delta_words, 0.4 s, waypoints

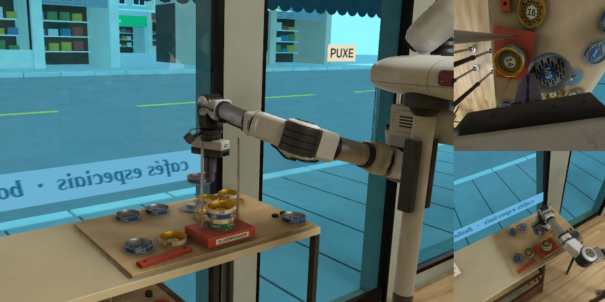R -47 395 1431, -1 100 0, -84 0 54, 3. Base. Camera 583, 0 21 98, 100 -1 0

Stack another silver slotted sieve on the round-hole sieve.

R right 52 up 31 near 44 cw 13 tipright 1 close 3 B500500500
